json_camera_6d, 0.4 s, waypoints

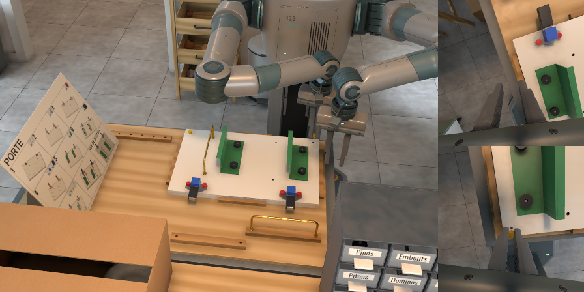R 311 -41 1701, 0 76 65, -92 -25 30, 10. L 333 39 1508, 1 76 65, -95 -19 24, 30. Base. Camera 1935, -1 -76 -65
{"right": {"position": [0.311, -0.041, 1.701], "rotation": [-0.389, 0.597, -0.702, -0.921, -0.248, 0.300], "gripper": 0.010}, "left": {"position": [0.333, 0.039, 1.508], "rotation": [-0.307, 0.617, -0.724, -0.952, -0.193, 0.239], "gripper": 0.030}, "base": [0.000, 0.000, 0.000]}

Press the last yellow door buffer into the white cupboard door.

{"right": {"position": [0.309, -0.033, 1.706], "rotation": [-0.389, 0.597, -0.702, -0.921, -0.248, 0.299], "gripper": 0.000}, "left": {"position": [0.333, 0.039, 1.508], "rotation": [-0.307, 0.617, -0.724, -0.952, -0.192, 0.239], "gripper": 0.030}, "base": [0.000, 0.000, 0.000]}
